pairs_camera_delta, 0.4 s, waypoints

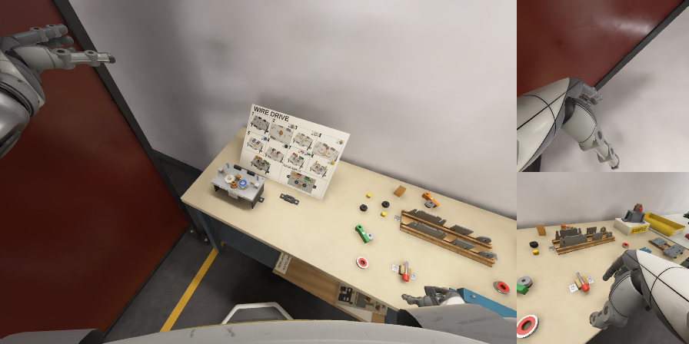R 471 355 603, -11 26 96, 98 -13 14, 45, tips 12 9 134, 16 93 135, 7 47 80, -11 43 71. L -316 -229 368, 51 -61 61, 85 45 -27, 104, tips 9 10 133, 25 -112 135, 6 -113 135, -11 -113 131. Base. Camera 781, 0 -62 -78

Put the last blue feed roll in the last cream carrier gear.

R: position x=+143 y=+80 z=-24 rotation rx=-3.0 ry=+11.4 rz=+13.0 thumb thumb_x=-1 thumb_y=+0 thumb_z=+0 index index_x=+0 index_y=+0 index_z=+0 middle middle_x=+0 middle_y=+0 middle_z=+0 ring ring_x=+0 ring_y=+0 ring_z=+0 | L: position x=+1 y=+0 z=+0 rotation rx=-0.1 ry=+0.0 rz=+0.0 | base forward=+0 left=+0 turn_left=+0.0
